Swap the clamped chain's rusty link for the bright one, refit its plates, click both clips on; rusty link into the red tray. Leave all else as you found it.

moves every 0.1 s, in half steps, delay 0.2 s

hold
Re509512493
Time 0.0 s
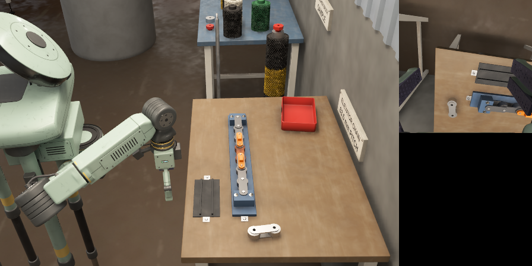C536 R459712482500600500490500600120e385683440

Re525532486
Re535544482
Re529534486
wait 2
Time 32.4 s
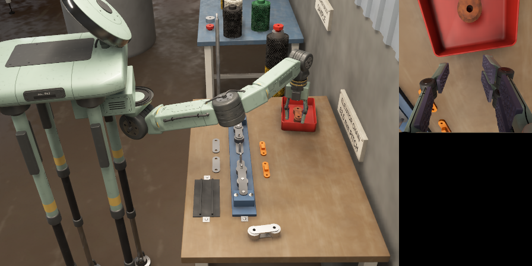C536 R575742596501600500592499460049e506693543

R460502388500526502500
R460502388500526502500
R459500392500524502500
R459500390500524500500
R460500388500526500500
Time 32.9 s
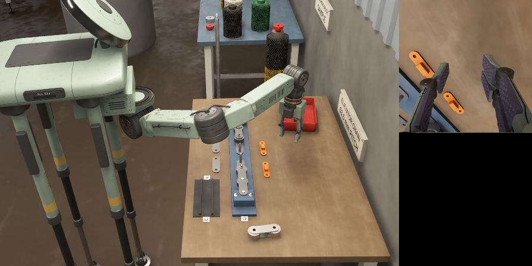C536 R565742570500600500582500442049e490691520

R460500388500526502500
R460500388500526502500
R461500390500524502500
R461500392500524502500
R459500390498526500500
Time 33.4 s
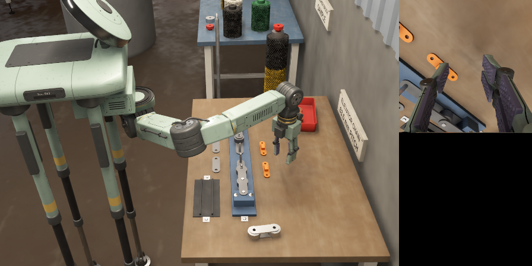C536 R555742541500600501566500425049e472691506

R459500390498526500500
R460500388500526500500
R459500390500526502500
R458502388500526502500
R461500392500524500500
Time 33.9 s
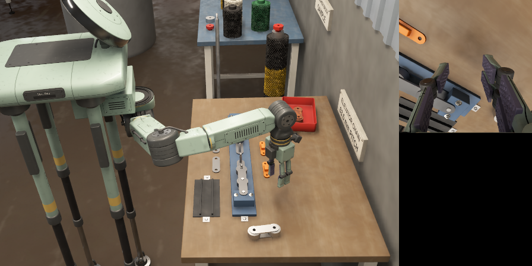C536 R544742512500600500547500412049e455691498

R459500390498524500500
R461500392498524500500
R464504399500526502500
R469512416500526502500
R477520440498522500500
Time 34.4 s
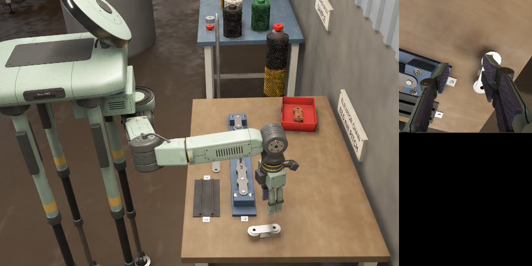C536 R534742484500600501526501403049e445693495

R487524466498518500500
R494518485498512500500
hold
hold
R500500500500500500500
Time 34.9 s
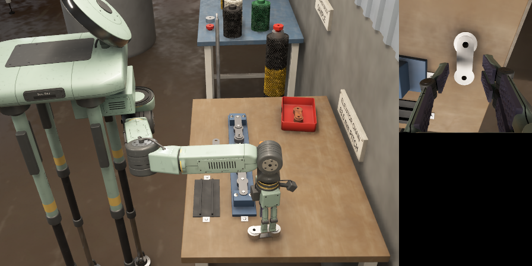C536 R530747475500600500512500401049e442695493

hold
R500510500500502500500
R500526502500506500500
R500542502500506500500
R500548502500504500500
R500544502
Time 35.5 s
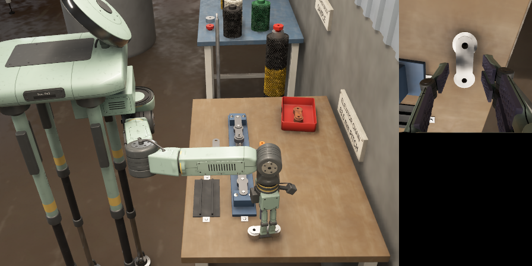C536 R530752475500600500509500400049e442697493

R500536500
R500522500
hold
hold
hold
